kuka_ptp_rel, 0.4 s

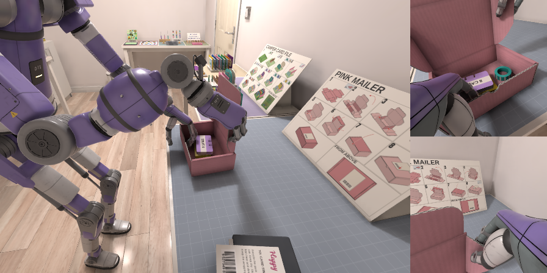R joints 55 13 -18 94 8 -78 60, 635 -139 937, 26 39 -88, 84 -54 1, 0, tips 15 40 124, 22 53 125, 4 52 126, -13 51 121. L joints 46 18 -50 103 10 -73 68, 467 -25 806, -5 -34 -94, -99 -11 10, 53, tips 15 -13 124, 21 -81 126, 4 -81 125, -12 -81 121. Torso joints 456. Base. Camera 551 -580 1214, 1 83 -56, 100 1 3

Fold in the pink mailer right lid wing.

R: PTP_REL {A1 1.11, A2 -0.36, A3 -5.83, A4 1.38, A5 -8.78, A6 -6.16, A7 15.28}
L: PTP_REL {A1 0.08, A2 0.00, A3 0.03, A4 0.20, A5 -0.01, A6 -0.19, A7 0.01}
L: GRIP(53.4)
